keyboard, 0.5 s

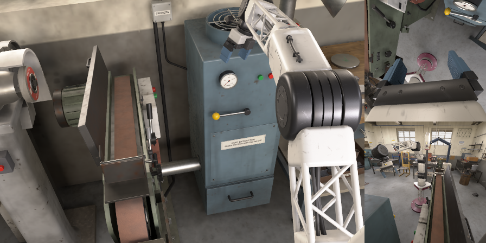R 156 662 1145, -35 94 -1, 73 28 62, 94. Camera 1909, -4 65 76, 100 5 0

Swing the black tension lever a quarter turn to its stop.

> a109 f59 s7 i4 q16 j15
